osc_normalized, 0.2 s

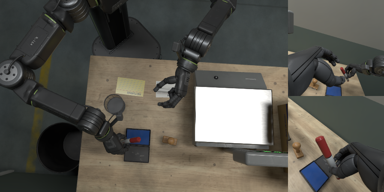R 543 -391 152, 12 33 -94, 90 -44 -4, 12, tips 13 28 104, 17 53 105, 3 52 105, -10 47 102, -23 49 92. L 512 -205 321, -26 -82 -50, -92 37 -13, 36, tips 12 -15 104, 20 -63 105, 6 -63 105, -9 -34 56, -18 -33 50. Camera 565 -316 1052, -12 10 -99, 66 75 0

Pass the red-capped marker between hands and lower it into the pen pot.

[-0.059, 0.145, 0.092, 0.191, -0.122, 0.079, 1.00, 0.000, 0.000, 0.000, 0.000, 0.000, 0.000, 0.000, 0.000, 0.000, 0.000, 0.000, 0.000, 0.000, 0.000, 0.000, -0.001, -0.009, -0.005, 0.000, 0.000, 0.000, 0.11, 0.000, 0.000, 0.000, 0.000, 0.000, 0.000, 0.000, 0.000, 0.000, 0.000, 0.000, 0.000, 0.000, 0.000, 0.000]
